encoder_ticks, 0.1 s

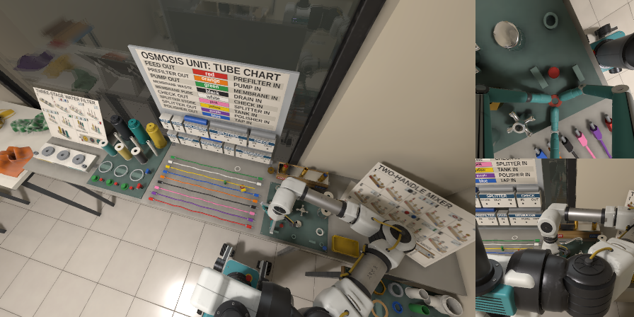R joints 85 37 -93 120 -101 86 138, 373 -56 -23, 1 0 -100, -57 82 0, 18, tips 0 -13 164, 14 7 166, -14 8 166. Torso joints 309. Base. Camera 96 17 973, 47 19 -86, 36 -93 0
3014,2472,989,3412,899,3029,3619,18,0,-13,164,14,7,166,-14,8,166,309,0,0,2048

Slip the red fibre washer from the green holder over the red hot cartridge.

3014,2471,989,3411,902,3032,3619,3,0,-5,161,-1,1,159,1,0,159,308,0,0,2048
